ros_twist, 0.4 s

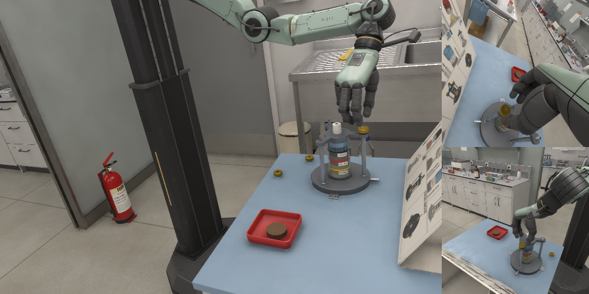R 740 -61 201, 0 0 -100, -18 -98 0, 35, tips 19 29 148, 31 84 150, 8 84 150, -13 49 74. Base. Camera 1067 -915 562, -65 65 -40, 75 64 -19

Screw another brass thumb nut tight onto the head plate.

twist: {linear: {x: -0.070, y: -0.018, z: 0.026}, angular: {x: -0.01, y: 0.01, z: 0.58}}
gripper: {position: 0.036}
thumb: {thumb_x: 0.000, thumb_y: 0.000, thumb_z: 0.000}
index: {index_x: 0.000, index_y: 0.000, index_z: 0.000}
middle: {middle_x: 0.000, middle_y: 0.000, middle_z: 0.000}
ring: {ring_x: 0.000, ring_y: 0.000, ring_z: 0.010}
cmd_vel: {linear: {x: 0.000, y: 0.000}, angular: {z: 0.000}}
